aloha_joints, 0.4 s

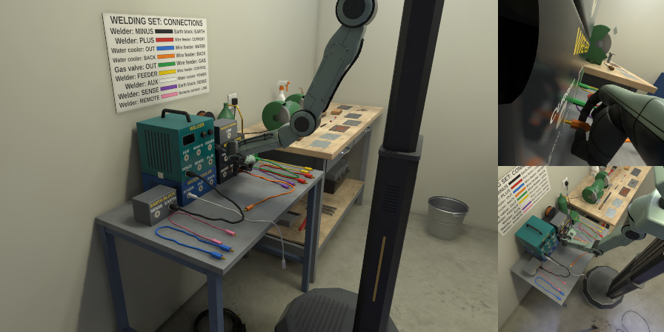R joints -2 15 54 -55 -70 129, 597 -156 830, 33 -23 -91, -17 -97 18, 4, tips 22 39 128, 27 69 131, 8 55 75, -13 52 67. Torso joints 836. Base. Camera -163 1213 1480, 43 -83 -37, -89 -46 0
[-0.042, 0.265, 0.935, -0.969, -1.223, 2.251, 0.03, 0.022, 0.039, 0.128, 0.027, 0.069, 0.131, 0.008, 0.055, 0.075, -0.013, 0.052, 0.067, 0.836, 0.000, 0.000, 0.000]

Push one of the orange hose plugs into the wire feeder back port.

[-0.044, 0.293, 0.897, -0.963, -1.240, 2.255, 0.00, 0.024, 0.053, 0.122, 0.027, 0.055, 0.122, 0.008, 0.055, 0.075, -0.014, 0.052, 0.066, 0.836, 0.000, 0.000, 0.000]
